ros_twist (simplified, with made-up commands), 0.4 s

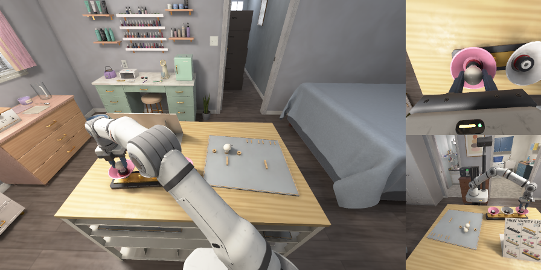R 463 563 951, 0 -1 -100, 10 -100 1, 40. Base. Camera 9 153 1514, 78 3 -63, 3 -100 0

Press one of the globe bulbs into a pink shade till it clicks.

twist: {linear: {x: -0.002, y: -0.002, z: -0.046}, angular: {x: 0.00, y: 0.00, z: 0.00}}
gripper: {position: 0.033}
cmd_vel: {linear: {x: 0.000, y: 0.000}, angular: {z: 0.000}}
